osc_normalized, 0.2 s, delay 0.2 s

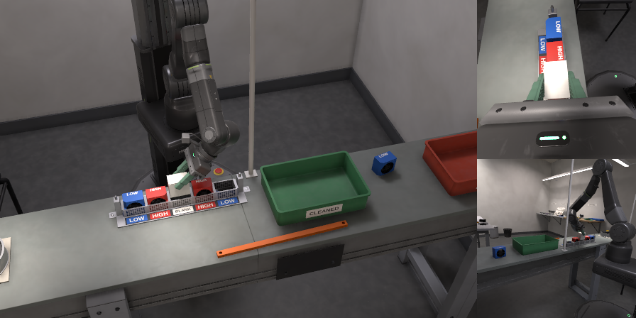R 414 -189 844, -18 -67 -72, -97 26 0, 39. Base. Camera 1561 -610 2097, -63 35 -69, 49 87 -1

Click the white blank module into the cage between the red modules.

[0.003, 0.000, -0.056, 0.000, 0.000, 0.000, 0.46, 0.000, 0.000, 0.000]
